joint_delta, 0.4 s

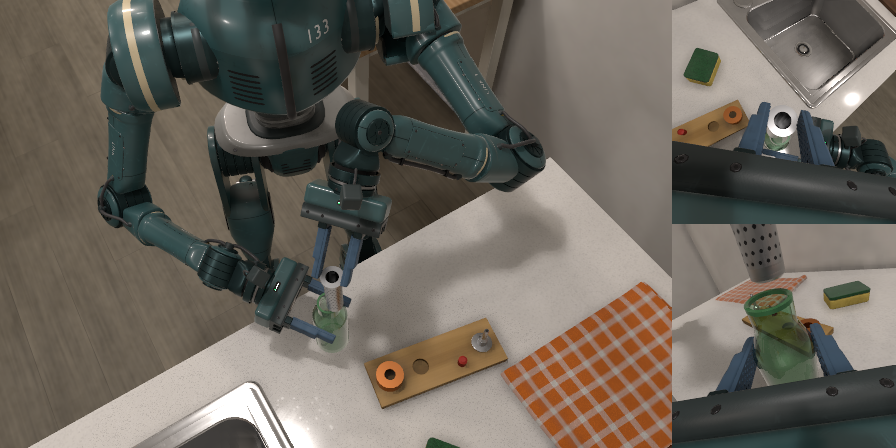R joints 11 23 -31 113 -123 34 -29, 471 0 96, 56 81 -18, 82 -57 0, 57. L joints 69 20 -51 118 -130 97 44, 474 2 264, 59 -37 -72, -53 -85 1, 31. Torso joints 468. Base. Camera 867 -47 1041, -52 8 -85, 22 98 -4

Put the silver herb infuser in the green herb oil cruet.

R500501500501499501500490 L504485492503498505507469 B500500500
